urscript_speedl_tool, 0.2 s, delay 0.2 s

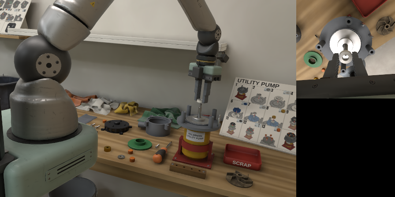R 204 212 868, 0 100 0, 58 0 -82, 27. Base. Camera 448, 2 25 97, 100 -7 0

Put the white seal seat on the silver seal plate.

speedl(in_tool([0.000, 0.001, 0.056, 0.00, 0.00, 0.00]), a=5)
rq_move(255)
set_base([0.000, 0.000, 0.00])
